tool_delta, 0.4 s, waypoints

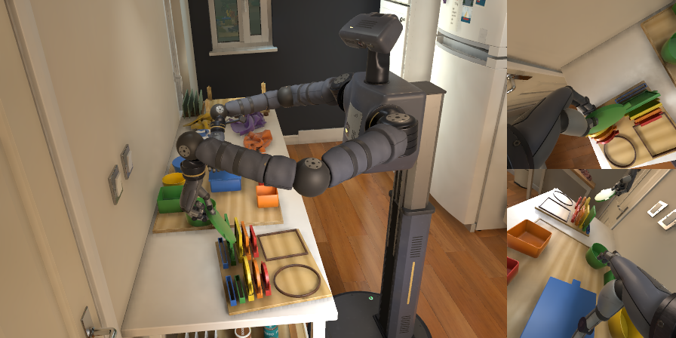R -174 766 1568, 1 100 -10, -13 -9 -99, 96, tips 15 -34 108, 21 127 109, 4 128 110, -13 128 107, -30 123 86. L -158 644 1016, 57 81 16, 78 -59 19, 0, tips 15 -42 124, 23 -54 125, 7 -53 125, -10 -43 56, -22 -41 51. Base. Camera 894, -2 45 89, 100 5 0

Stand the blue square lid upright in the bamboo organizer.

R475451523510499481500t500500500i500500500m500500500r500500500l500500501 L454465538504495505500t506461475i497519490m497521487r500500500l500500500 B500500500
